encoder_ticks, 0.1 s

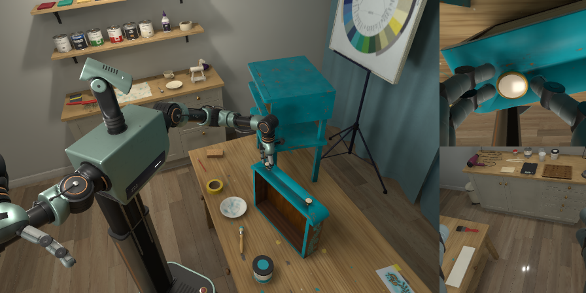R joints 63 101 120 -98 101 -46, 364 -517 861, 77 -39 -50, -47 -88 -4, 126, tips 0 -75 146, 12 74 147, -12 74 147. L joints 6 57 104 60 -103 143, 429 467 332, 0 -1 -100, 65 -76 0, 34, tips 0 26 146, 12 -25 146, -12 -25 147. Torso joints 928. Camera 809 -561 1324, -41 67 -62, 88 47 -9
2770,3193,3408,933,3198,1521,126,0,-75,146,12,74,147,-12,74,147,2118,2702,3229,2729,873,3670,34,0,26,146,12,-25,146,-12,-25,147,928

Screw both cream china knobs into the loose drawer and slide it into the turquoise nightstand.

2770,3193,3408,933,3197,1521,126,0,-75,146,12,74,147,-12,74,147,2116,2704,3231,2731,875,3918,35,0,27,146,12,-25,146,-12,-25,147,928
